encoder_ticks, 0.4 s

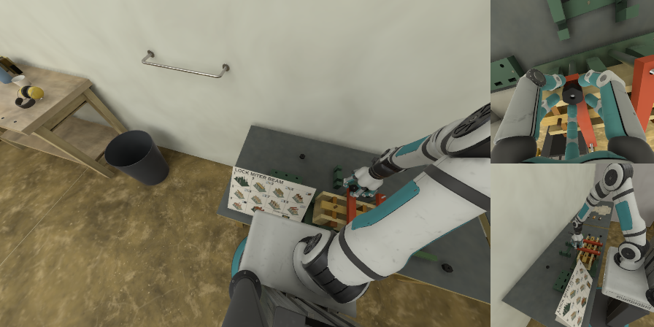R joints 29 27 122 0 32 132, 443 -207 208, -1 1 -100, -94 -33 1, 46, tips 0 -31 146, 29 -10 146, 18 25 146, -18 25 146, -30 -10 146. Torso joints 820. Base. Camera 7 205 950, 48 14 -86, 29 -96 0
2374,2351,3436,2052,2411,3546,46,0,-31,146,29,-10,146,18,25,146,-18,25,146,-30,-10,146,820,0,0,2048

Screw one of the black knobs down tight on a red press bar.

2375,2352,3435,2052,2414,2983,46,0,-32,146,29,-10,146,19,25,146,-18,25,146,-29,-10,146,820,0,0,2048
